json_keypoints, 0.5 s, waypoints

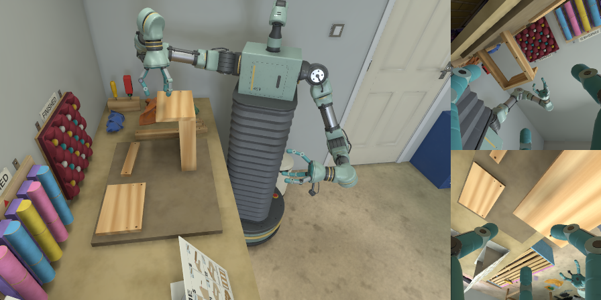R 428 -396 430, 20 13 -97, -50 86 2, 77, tips 0 -49 146, 39 22 146, -39 23 146. L 445 144 171, 4 -100 -3, 100 4 1, 128, tips 0 72 146, 62 -36 147, -62 -37 147. Base. Camera 1292 8 900, -77 -12 -63, -20 98 6
{"right": {"points": [404.2, -411.5, 547.0, 451.9, -437.6, 429.6, 403.3, -354.0, 431.2], "thumb": [0.0, -48.8, 146.4], "index": [38.7, 22.4, 146.3], "middle": [-39.5, 22.9, 146.3]}, "left": {"points": [441.0, 264.3, 175.5, 519.4, 147.2, 172.2, 371.5, 141.7, 170.7], "thumb": [0.0, 72.2, 146.5], "index": [61.7, -36.3, 146.9], "middle": [-62.2, -36.6, 146.8]}, "base": [0.0, 0.0, 0.000]}

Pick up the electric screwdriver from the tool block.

{"right": {"points": [379.0, -540.3, 516.0, 400.8, -563.1, 390.9, 413.7, -471.5, 412.5], "thumb": [0.0, -45.9, 147.1], "index": [39.6, 23.0, 146.7], "middle": [-39.9, 22.3, 146.7]}, "left": {"points": [441.0, 264.0, 175.5, 519.8, 146.9, 172.2, 371.1, 141.4, 170.8], "index": [62.4, -37.3, 146.6], "middle": [-62.2, -36.7, 146.3]}, "base": [-0.1, 0.0, 0.000]}
